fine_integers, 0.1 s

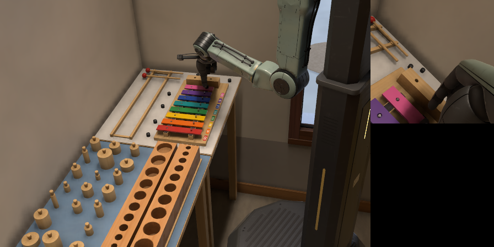R 511 -103 823, 2 -2 -100, 57 -82 2, 15, tips 20 32 149, 20 80 150, 8 53 88, -14 48 78. Base. Camera -510 1148 1814, 54 -59 -60, -77 -63 -8
51085,-10287,82283,29774,9308,140,1524,1958,3207,14882,2043,8000,15028,795,5282,8765,-1351,4843,7838,0,0,0

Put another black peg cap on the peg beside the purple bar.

54962,-8193,82919,29784,9315,100,1590,1945,3193,14884,2025,8077,15029,794,5280,8944,-1351,4849,7853,14,0,1
